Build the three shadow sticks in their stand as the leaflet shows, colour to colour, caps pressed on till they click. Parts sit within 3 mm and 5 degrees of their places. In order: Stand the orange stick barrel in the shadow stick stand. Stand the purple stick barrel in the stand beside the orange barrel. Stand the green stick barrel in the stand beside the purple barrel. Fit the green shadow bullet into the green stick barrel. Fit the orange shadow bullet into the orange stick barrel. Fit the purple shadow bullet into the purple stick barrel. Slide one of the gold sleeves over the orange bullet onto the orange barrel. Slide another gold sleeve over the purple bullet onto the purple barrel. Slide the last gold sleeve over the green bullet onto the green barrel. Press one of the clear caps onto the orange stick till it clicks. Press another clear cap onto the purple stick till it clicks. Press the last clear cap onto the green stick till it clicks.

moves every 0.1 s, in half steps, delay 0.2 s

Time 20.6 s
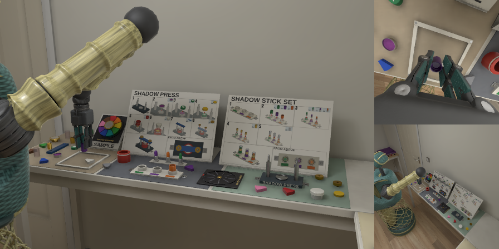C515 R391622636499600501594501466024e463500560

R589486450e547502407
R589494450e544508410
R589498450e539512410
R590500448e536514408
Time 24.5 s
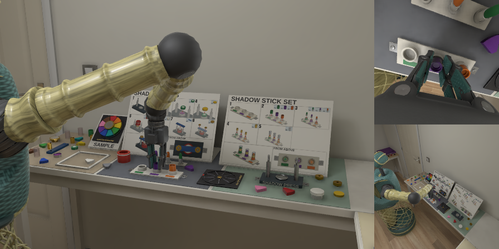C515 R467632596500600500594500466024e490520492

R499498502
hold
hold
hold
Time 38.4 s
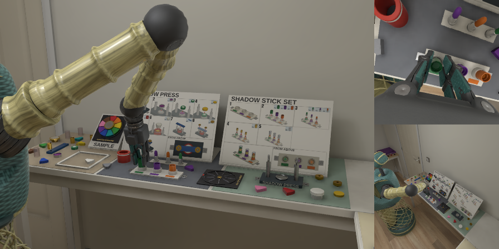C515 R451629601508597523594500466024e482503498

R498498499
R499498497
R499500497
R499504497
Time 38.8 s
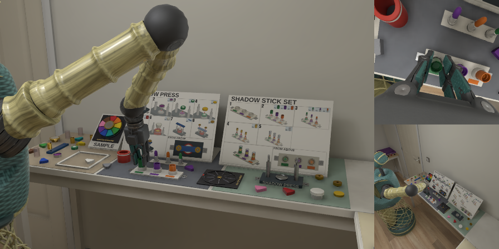C515 R451629601508597523594500466024e482503497

R498508499497500501500
R498512499
R498516499
R498500499500500500500
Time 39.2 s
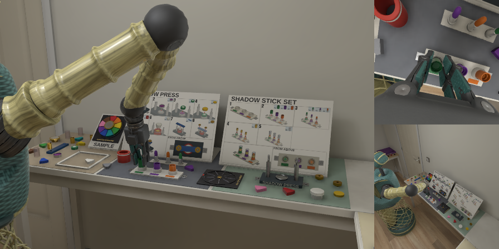C515 R451629601508597523594500466024e482502498

hold
hold
hold
R498498499500500500504
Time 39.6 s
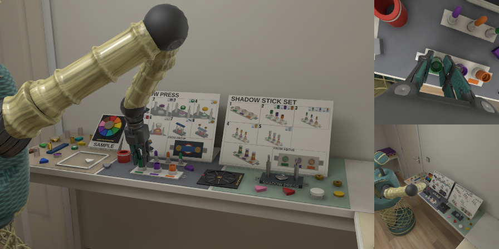C515 R451629601508597523594500466024e482502498

hold
R498500499
hold
R499504502
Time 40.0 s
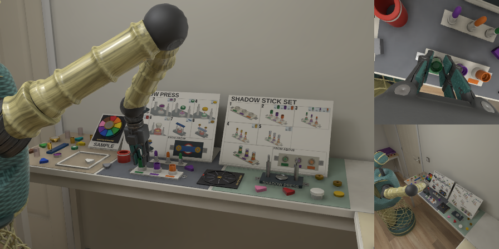C515 R451629601509597523594500466024e482502498

R497504501
hold
R496502498499500502500
R495500496
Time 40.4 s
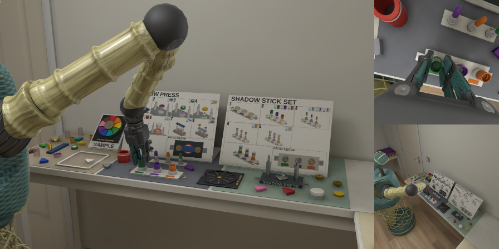C515 R451630601509597523594500466024e482502498

hold
R498500495
R501500498
R502500501
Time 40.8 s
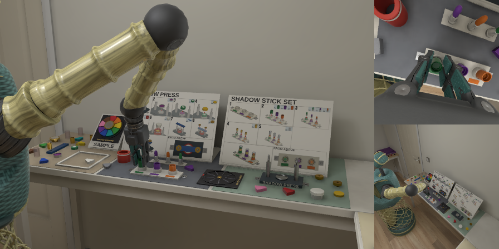C515 R451629600508597523594500466024e482502498

R501500503
R500500504
R498500504
R496500503
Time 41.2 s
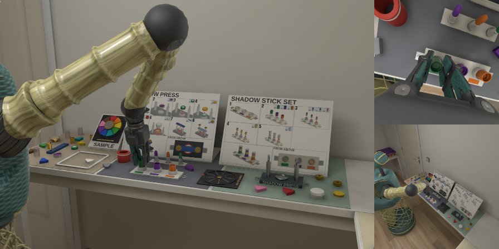C515 R451630601508597523594500466024e482502498

R494500499
hold
R496500498
R498498499
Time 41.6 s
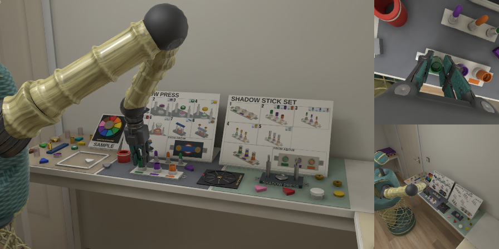C515 R451630601508597523594500466024e482502499

R500498500
hold
hold
hold
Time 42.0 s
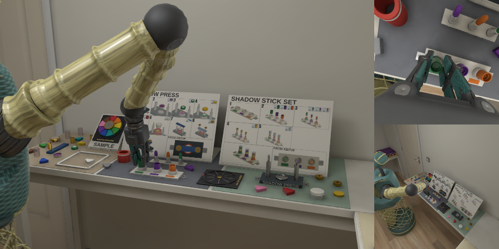C515 R451629601508597523594500466024e482502498

hold
R498502499
R498504499
R500508500
R499510502
R497508501
R498504499
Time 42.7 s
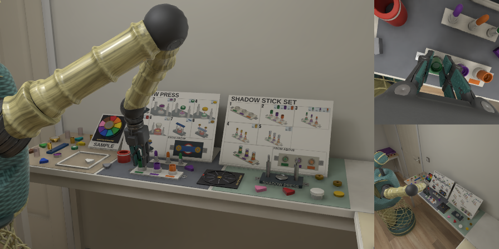C515 R451631600508597523594500466024e482503499

hold
hold
R500500500500500500500
hold
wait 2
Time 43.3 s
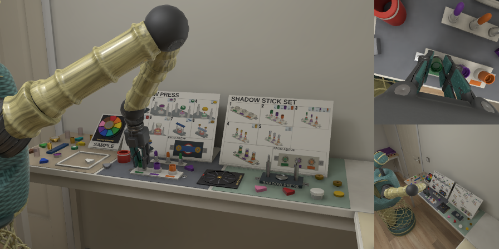C515 R451632601508597523594500466024e482503499

R498498499500500500522
hold
hold
R499500502
hold
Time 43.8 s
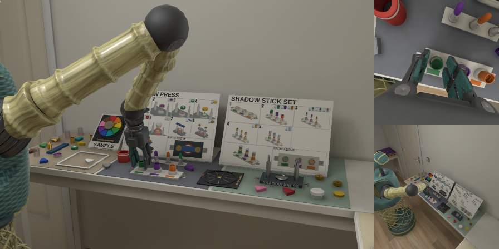C515 R451631600508597523594500466046e482503499

hold
hold
R500490500
R500476500498500499500
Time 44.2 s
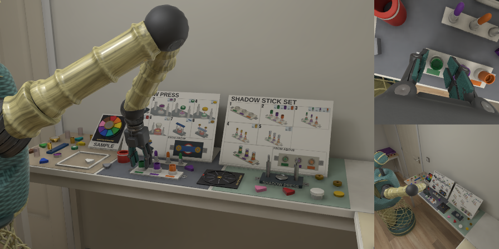C515 R451631601508597523594500466046e482503499

R509458504496500500500
R523446511495500502500e489484481
R549454524491500505500e499498488
R573470533487500505500e505508507
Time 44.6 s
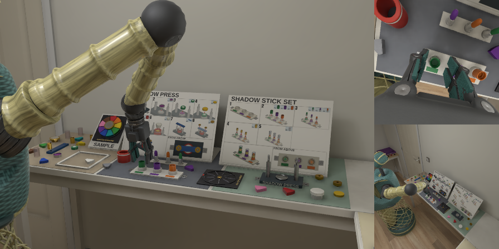C515 R454623602508597521594500466046e480499496

R585482541484500506500e510516525
R586488542484500506500e512520535
R586490542486500506500e512520539
R585494541487500505500e511522545
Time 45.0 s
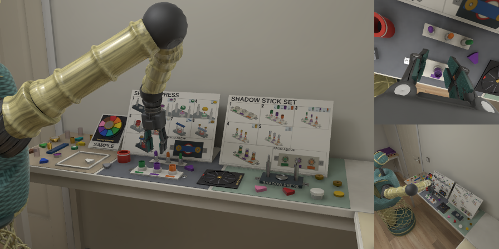C515 R471618609503599510594500466046e482502500

R579504539488500503500e510522547
R567512532490500502500e509524545
R541518520
R520520510498500499500
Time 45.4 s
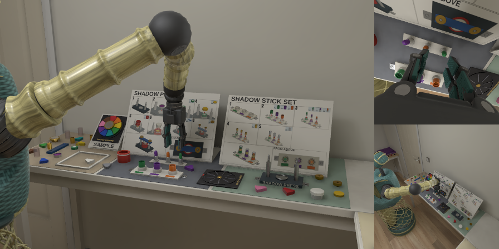C515 R488619617499600501594501466046e484508510

R505512503
hold
hold
R498500499
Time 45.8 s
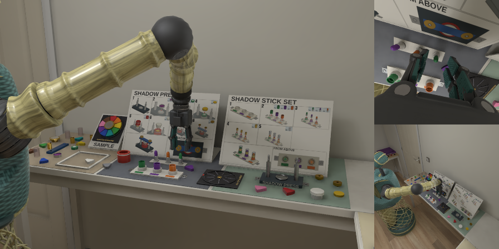C515 R490622619499600500594500466046e485509512

hold
hold
R498512499
R496526498
R496536498
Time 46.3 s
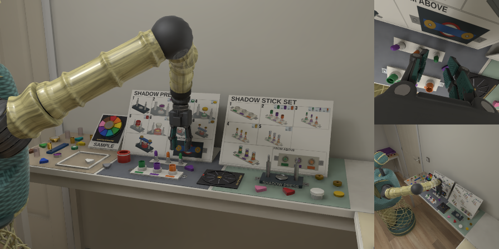C515 R490622618500600500594500466046e485510512

R498538499e508518511
R498534499e509518509
R498528499e506516510
R498520499
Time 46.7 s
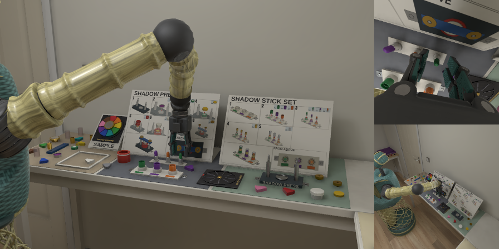C515 R490630618500600500594500466046e487513515

R500510500
hold
hold
R498500499500500500463
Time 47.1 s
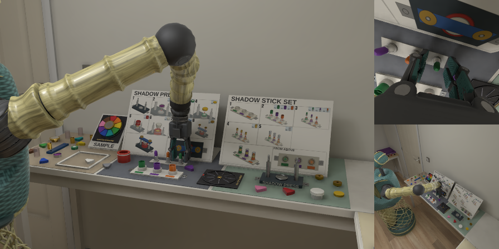C515 R490633618500600500594500466046e487514515

hold
hold
hold
hold
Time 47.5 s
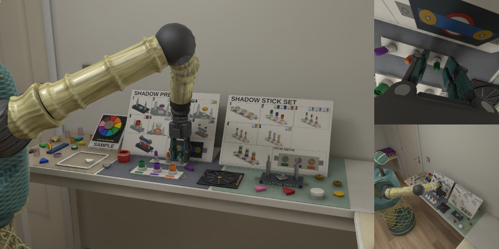C515 R490633618500600500594500466020e487514515

R499498502500502500497
R499498502500500500497
R500500500500500500497
R500500500500500500497
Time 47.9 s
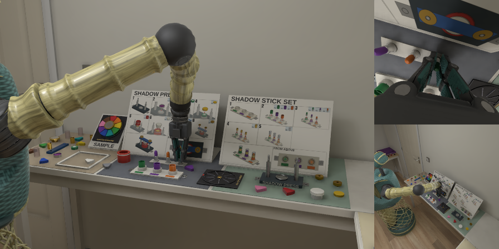C515 R490633618500600500594500466011e487514516

R500500500500500500497
R499500502498500499497
R497500501498500499497
R498498499500500500497
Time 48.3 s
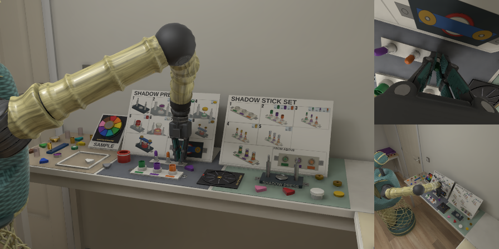C515 R490633618500600500594500466011e487514516

R500496500500500500497
R500486500500500500497
R497472501500500500497
R495446497500500500497e493480479
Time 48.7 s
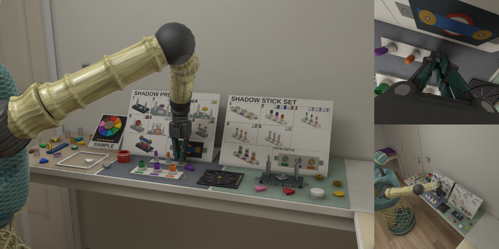C515 R490632618500600499594500466011e487513516

R486428493500500500497e490472471
R463434484500500500497e484464468
R437450474500500500497e482462469
R419474465e484468470
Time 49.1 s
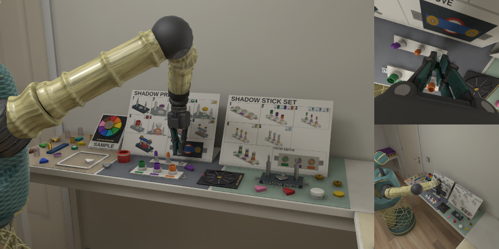C515 R486620616500600500594500466011e484507510

R408490460499500502497e485472475
R405498458499500502497e486474482
R405500458499500502497e485474486
R414510462500500500497e487480494
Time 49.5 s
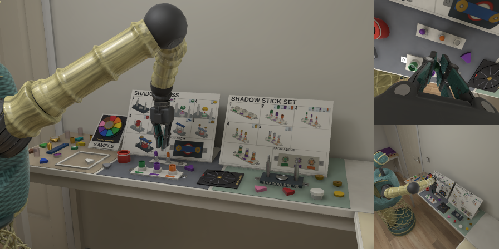C515 R467616608500600500594500466011e481500504

R426522469499500502497e493490505
R454528480499500502497e499500511
R479528492499500502497e503508512
R495518497499500502497e505508509
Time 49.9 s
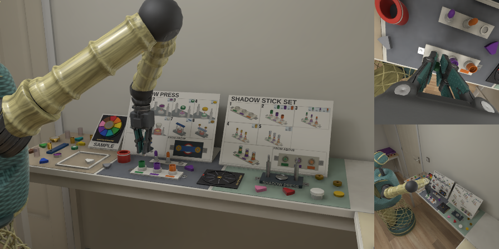C515 R452620601500600500594500466011e479497505

R498506499500500500497e503504504
R499498502500500500497
R499498502500500500497
R500500500500500500497
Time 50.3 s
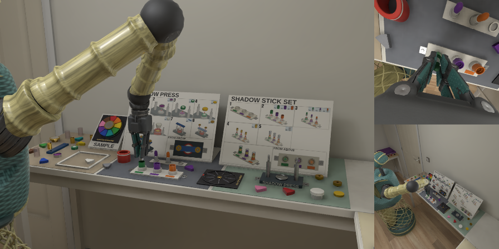C515 R451622601500600500594500466011e479498506

R500500500500500500497
R500500500499500502497
R501504503
R501508503501500503500
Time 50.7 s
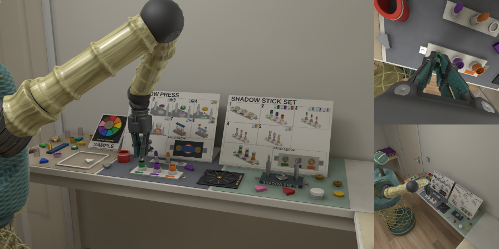C515 R451622601499600500594501466011e479498506

R500510500
R500510500
R500510500
R499510502
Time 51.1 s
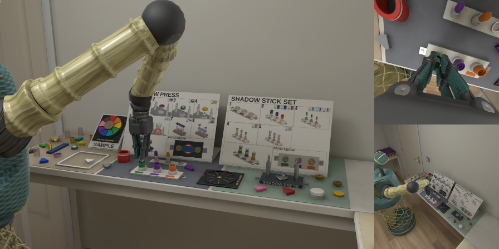C515 R452624601498600500594502466011e480500506

R499510502
R500510500
R500510500
hold
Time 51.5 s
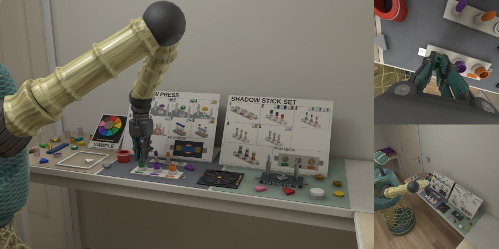C515 R452627601498600500594502466011e481500507

R498504499
hold
hold
R500500500
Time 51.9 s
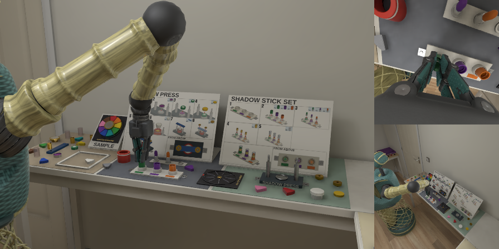C515 R452627601498600500594502466011e481500508

hold
hold
hold
R499500502500500500535
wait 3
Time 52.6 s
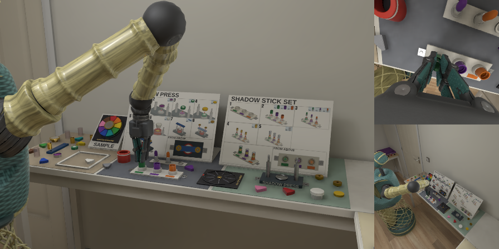C515 R452627601498600500594502466023e481500508

hold
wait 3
R498490499
R500478500
R503458504
